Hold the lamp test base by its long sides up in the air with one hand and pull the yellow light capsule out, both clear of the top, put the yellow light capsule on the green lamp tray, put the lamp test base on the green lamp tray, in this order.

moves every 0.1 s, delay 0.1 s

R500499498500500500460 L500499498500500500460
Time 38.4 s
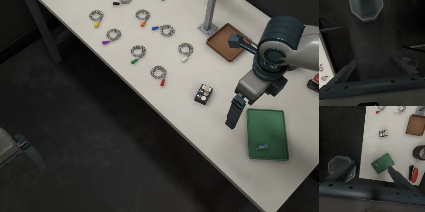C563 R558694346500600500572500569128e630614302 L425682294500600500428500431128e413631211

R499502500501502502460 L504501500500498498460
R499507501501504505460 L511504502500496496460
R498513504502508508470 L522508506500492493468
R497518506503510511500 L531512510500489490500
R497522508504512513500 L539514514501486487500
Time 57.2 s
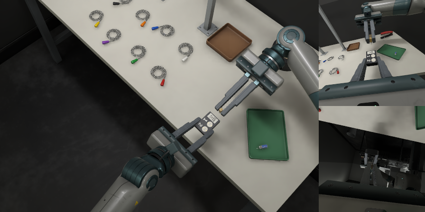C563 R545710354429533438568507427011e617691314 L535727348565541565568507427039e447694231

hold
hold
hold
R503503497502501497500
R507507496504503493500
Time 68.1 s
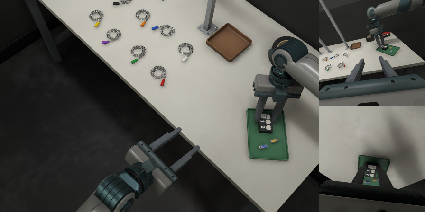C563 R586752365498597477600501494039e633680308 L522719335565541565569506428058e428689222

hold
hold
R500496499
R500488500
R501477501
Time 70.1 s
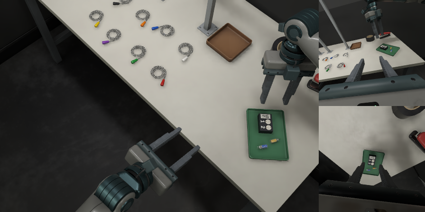C563 R586726368498597478600501495054e631674311 L522719335565541565569506428058e428689222

hold
hold
hold
hold
hold
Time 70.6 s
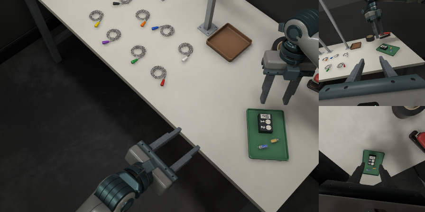C563 R586726368498597478600501495054e631674311 L522719335565541565569506428058e428689222

done
